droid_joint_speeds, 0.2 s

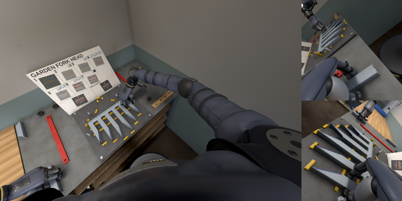R joints 63 9 -78 58 99 -73 -78, 521 38 885, 0 -2 -100, -47 88 -2, 19, tips 15 28 124, 24 62 126, 7 62 125, -10 43 56, -22 41 51. L joints -47 29 48 113 87 -87 -86, 187 444 871, 0 0 -100, -50 87 0, 36, tips 15 -21 124, 24 -72 125, 7 -72 126, -10 -40 66, -22 -39 59. Torso joints 778. Base. Head -14 56. Camera 118 -18 1477, 54 -14 -83, -25 -97 0

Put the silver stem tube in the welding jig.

[0.00, 0.01, 0.00, 0.01, 0.00, 0.00, 0.00, 0.95, -0.007, -0.055, 0.025, 0.006, 0.034, 0.012, -0.002, 0.023, 0.009, 0.000, 0.000, 0.000, 0.000, 0.000, 0.000, 0.00, 0.00, 0.00, 0.00, 0.00, 0.00, 0.00, 0.70, -0.001, -0.030, 0.000, 0.000, 0.025, 0.000, 0.000, 0.030, 0.000, 0.000, 0.000, 0.000, 0.000, 0.000, 0.000, 0.000, 0.000, 0.000, 0.00, 0.00, 0.00]
